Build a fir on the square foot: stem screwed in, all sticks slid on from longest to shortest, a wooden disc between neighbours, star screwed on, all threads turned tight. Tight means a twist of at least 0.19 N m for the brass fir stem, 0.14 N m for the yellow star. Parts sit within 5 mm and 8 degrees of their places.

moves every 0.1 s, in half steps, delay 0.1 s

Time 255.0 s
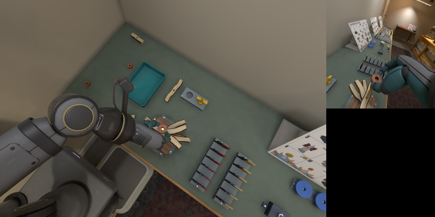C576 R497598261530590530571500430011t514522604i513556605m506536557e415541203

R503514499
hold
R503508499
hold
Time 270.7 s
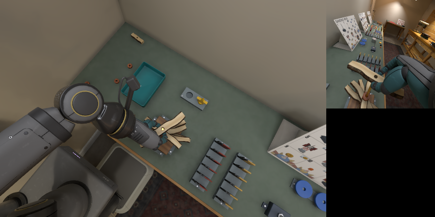C576 R496600261535590525558500419010t513523604i513552605m505538553e421542205

R504514498
R503520499
R503522499
hold
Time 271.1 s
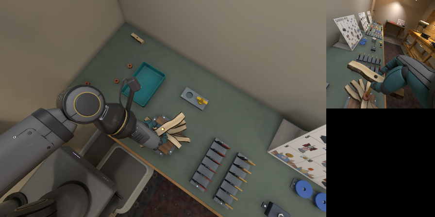C576 R496602260535590525558500419010t513523604i513552605m505538553e421542205

hold
Rt500508499i501492498
Rt499510498i501491497
Rt500511497i502489496
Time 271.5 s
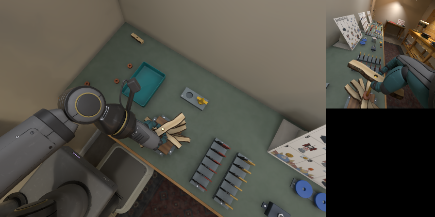C576 R496602260535590525558500419009t514524604i513552605m505538553e422542205

Rt500513496i502487496
Rt500515495i502485495m500500499
R504506500t500516495i502485495
R503504502
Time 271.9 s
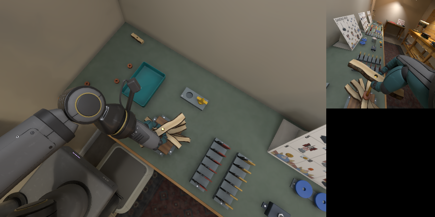C576 R496602260535590525558500419008t514524604i513552605m505538553e422542205

hold
hold
R504506500
R504508500
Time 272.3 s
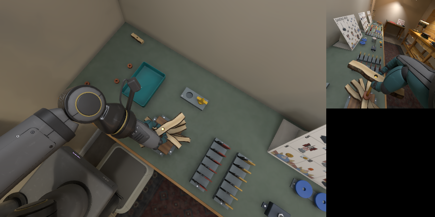C576 R496602261535590525558500419008t513525604i513552605m505538552e422542205

hold
R503508499
hold
hold
R502506497
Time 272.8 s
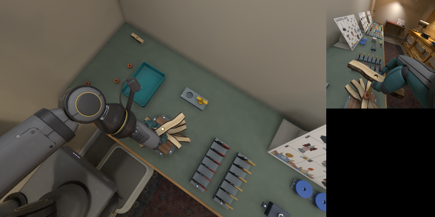C576 R496602261535590525558500419008t513525604i513552605m505538552e422542205

R503506495
R503504495
R503504495
R503506495
